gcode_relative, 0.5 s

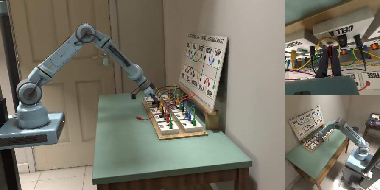R 710 72 867, 56 -4 -83, 8 100 0, 11. Base. Camera 468 -1476 1304, 11 96 -25, 99 -12 -6

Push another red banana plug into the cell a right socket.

G91 G1 X-0.4 Y0.0 Z-22.0 A0.0 B0.0 C0.0 S0.0
